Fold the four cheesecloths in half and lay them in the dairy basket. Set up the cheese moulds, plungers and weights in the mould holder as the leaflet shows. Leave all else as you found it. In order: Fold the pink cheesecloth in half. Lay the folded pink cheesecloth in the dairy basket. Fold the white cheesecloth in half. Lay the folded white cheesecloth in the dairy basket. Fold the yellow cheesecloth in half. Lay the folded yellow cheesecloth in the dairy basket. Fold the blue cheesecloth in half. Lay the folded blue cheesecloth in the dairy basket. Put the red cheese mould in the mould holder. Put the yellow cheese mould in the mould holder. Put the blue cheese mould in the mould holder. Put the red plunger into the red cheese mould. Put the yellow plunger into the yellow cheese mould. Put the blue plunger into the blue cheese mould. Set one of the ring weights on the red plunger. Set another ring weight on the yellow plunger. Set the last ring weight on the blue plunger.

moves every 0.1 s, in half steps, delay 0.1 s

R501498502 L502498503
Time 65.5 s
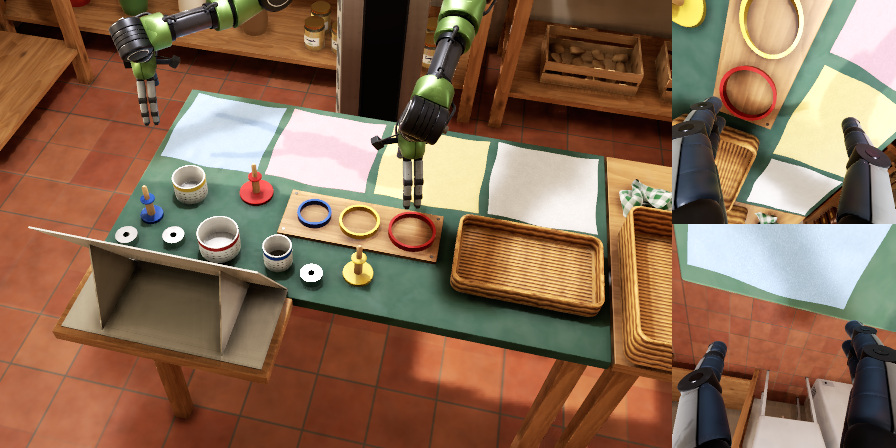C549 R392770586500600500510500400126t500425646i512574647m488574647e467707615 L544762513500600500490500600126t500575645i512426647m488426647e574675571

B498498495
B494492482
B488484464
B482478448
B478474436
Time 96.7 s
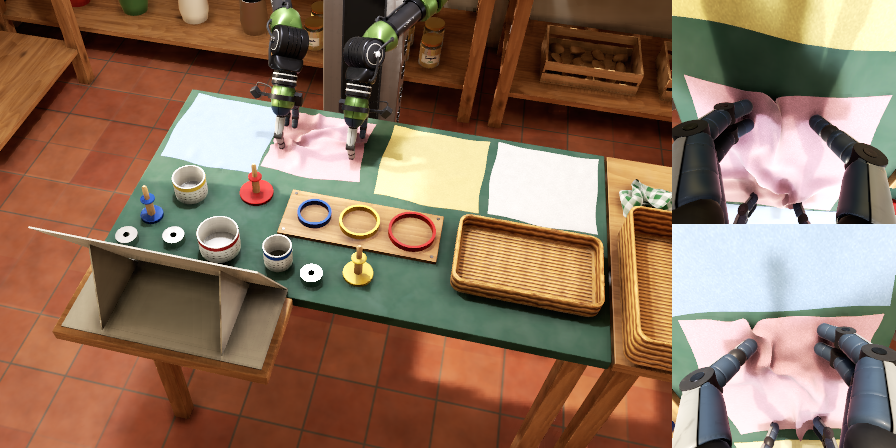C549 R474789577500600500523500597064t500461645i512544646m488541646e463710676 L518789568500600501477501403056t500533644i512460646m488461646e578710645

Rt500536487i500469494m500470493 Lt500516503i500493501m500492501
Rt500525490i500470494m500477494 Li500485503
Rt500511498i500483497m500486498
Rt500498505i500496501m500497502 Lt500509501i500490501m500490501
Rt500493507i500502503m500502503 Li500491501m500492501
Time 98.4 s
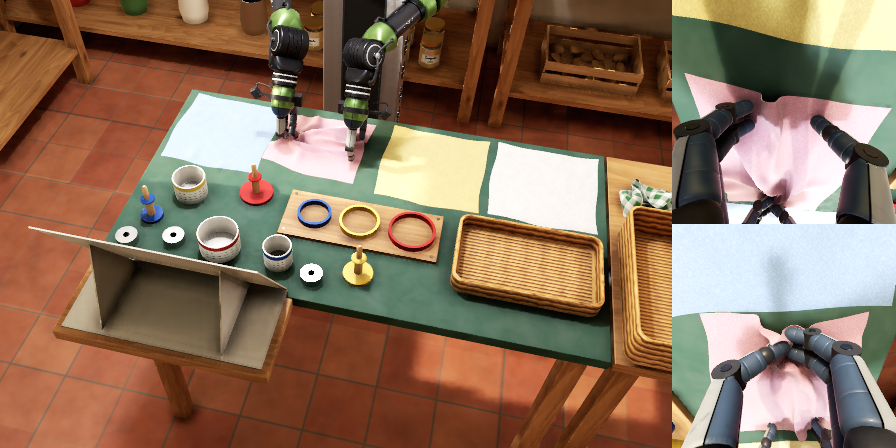C549 R474790577500600500523500597000t500497640i512509643m488510644e463710676 L517789567500600502477502403062t500539645i512459647m488460646e577710644

Li500502499
Ri500483492
hold
Li500501500
Lt500502501
hold
hold
hold
hold
hold
Lt500503500
hold
hold
Lt500503501
hold
L500502500
hold
hold
Lt500504500
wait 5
Lt500503501
hold
hold
hold
hold
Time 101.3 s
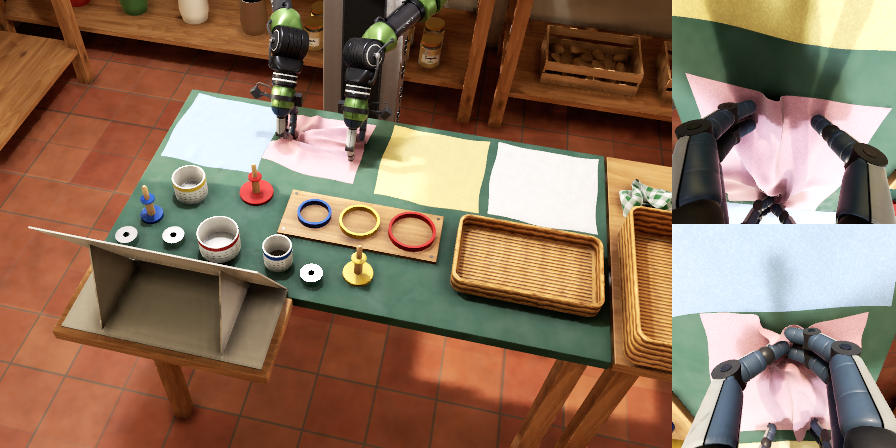C549 R474790577500600500523500597000t500497641i512509643m488509644e463710676 L517789567500600502477502403061t500539645i512462646m488461646e577710644

Lt500504500
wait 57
Lt500504500
hold
hold
Lt500504501
hold
hold
hold
hold
hold
hold
hold
hold
hold
hold
hold
hold
hold
hold
hold
hold
hold
Lt500504500
hold
hold
hold
hold
hold
hold
hold
hold
hold
hold
hold
hold
hold
hold
hold
hold
hold
hold
hold
hold
hold
hold
hold
hold
hold
hold
hold
hold
hold
Lt500504501
hold
hold
hold
hold
hold
Lt500504500
hold
hold
hold
hold
hold
hold
hold
hold
hold
hold
hold
hold
hold
hold
hold
hold
hold
hold
hold
hold
hold
hold
hold
hold
hold
hold
hold
hold
hold
hold
hold
hold
hold
hold
Lt500499500i500505500m500504500
Li500514502m500515501
Lt500487500i500512503m500512503
Lt500479500i500513502m500513502
Li500515500m500515500
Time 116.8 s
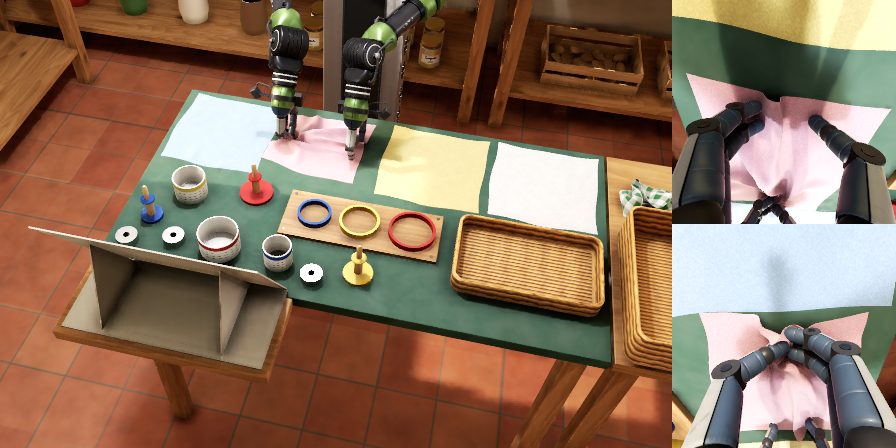C549 R474789577500600500523500597000t500497641i512509643m488509644e463710676 L517789567501600503477503403045t500532646i512468649m488472649e577710644

Li500517499m500517498
Li500518498m500516498
Li500519497
Li500519497m500505499
Li500520496
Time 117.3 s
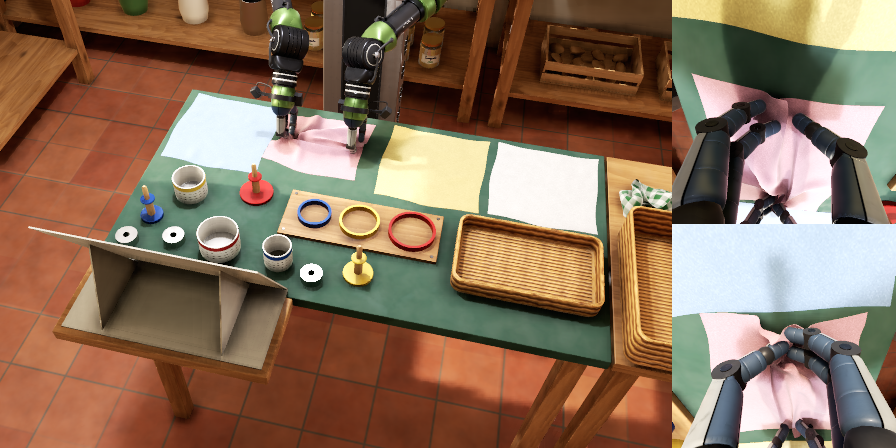C549 R474789577500600500523500597000t500497641i512508643m488509644e463710676 L518789568501600504477504403020t500518645i512472650m488491647e577710644

hold
hold
hold
Li500515497
hold
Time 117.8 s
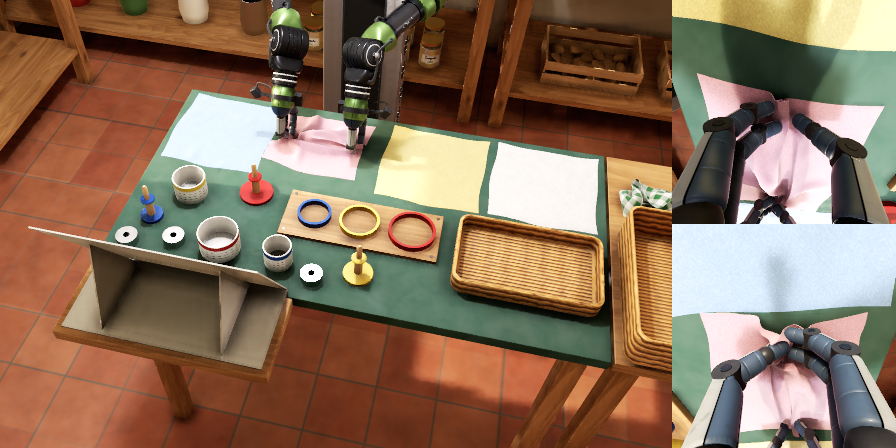C549 R474790577500600500523500597000t500497641i512509643m488509644e463710676 L517789567501600504477504403013t500518645i512484648m488492647e577710644

hold
hold
Lt500497500i500504499m500504500
L500506497497500502500t500495500m500505500
Lm500505500
Lt500495500m500506499
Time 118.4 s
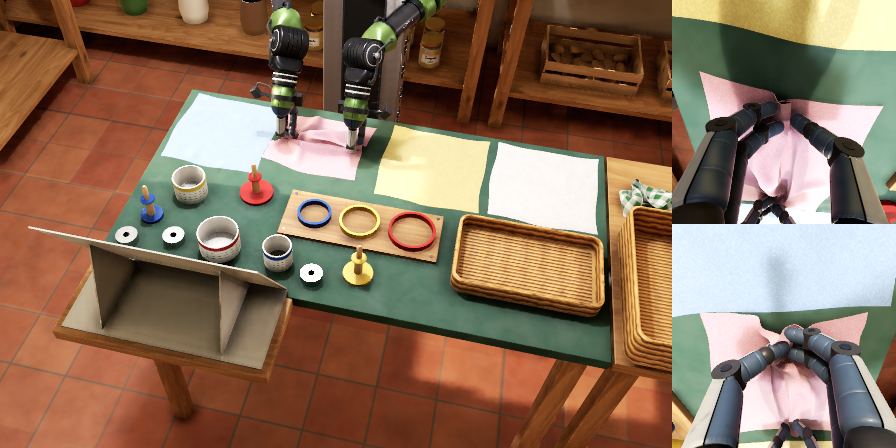C549 R474789577500600500523500597000t500497641i512509643m488509644e463710676 L517789567501600503477503403008t500514645i512485648m488494647e577710644

Lt500495500m500502499
Lt500495500i500503499
Lt500494500
Lt500494500
Lt500497499m500502499
Lt500486493i500514495m500512495
